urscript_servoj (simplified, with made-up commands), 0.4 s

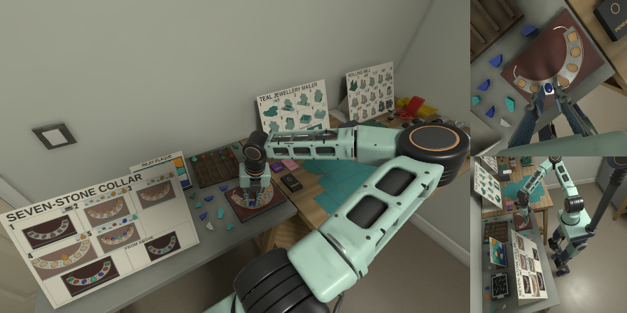R joints 90 70 80 131 -84 69 65, 356 -176 910, 3 -3 -100, -45 -89 1, 22. Torso joints 415. Base. Head -29 43. Camera -7 95 1557, 64 -35 -68, -48 -88 0
servoj([1.5714, 1.2252, 1.3917, 2.2819, -1.4582, 1.2061, 1.1386])
rq_move(214)
set_torso([0.415])
set_base([0.000, 0.000, 0.0000])
set_head([-0.5009, 0.7518])

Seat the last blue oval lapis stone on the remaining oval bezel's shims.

servoj([1.5791, 1.2247, 1.4196, 2.2791, -1.4404, 1.2264, 1.1304])
